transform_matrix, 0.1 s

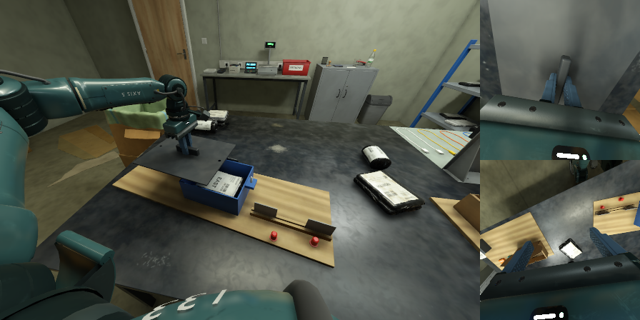R 327 -384 479, 0 0 -100, 0 100 0, 110. L 504 363 177, 1 0 -100, -100 3 -1, 16. Base. Head 19 38. Camera 111 28 503, 75 26 -62, 32 -95 0
right matrix: -1.000 0.000 0.000 0.327 0.000 1.000 0.001 -0.384 0.000 0.001 -1.000 0.479; gripper: 0.110
left matrix: -0.027 -1.000 0.006 0.504 -1.000 0.027 0.004 0.363 -0.004 -0.006 -1.000 0.177; gripper: 0.016
base: 0.000 0.000 0.000
head: 0.331 0.662

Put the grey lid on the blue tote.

right matrix: -1.000 0.000 0.001 0.327 0.000 1.000 0.001 -0.384 -0.001 0.001 -1.000 0.479
left matrix: -0.030 -1.000 0.005 0.502 -1.000 0.030 0.000 0.305 0.000 -0.005 -1.000 0.180; gripper: 0.000
